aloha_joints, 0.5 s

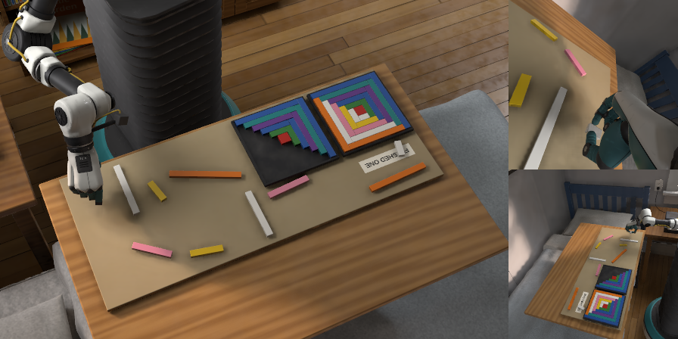R joints 0 37 111 17 -74 35, 444 -420 47, 0 0 -100, 93 -37 0, 5, tips 18 32 107, 18 59 108, 6 44 63, -10 42 57, -22 41 51. Torso joints 347. Base. Camera 1300 -622 1563, -40 32 -86, 56 83 4
[-0.006, 0.643, 1.933, 0.297, -1.283, 0.606, 0.05, 0.018, 0.032, 0.107, 0.018, 0.059, 0.108, 0.006, 0.044, 0.063, -0.010, 0.042, 0.057, -0.022, 0.041, 0.051, 0.347, 0.000, 0.000, 0.000]

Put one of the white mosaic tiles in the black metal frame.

[0.109, 0.050, 2.035, -0.222, -1.523, 0.402, 0.00, 0.019, 0.037, 0.104, 0.019, 0.052, 0.104, 0.006, 0.045, 0.062, -0.011, 0.043, 0.056, -0.021, 0.041, 0.052, 0.347, 0.000, 0.000, 0.000]
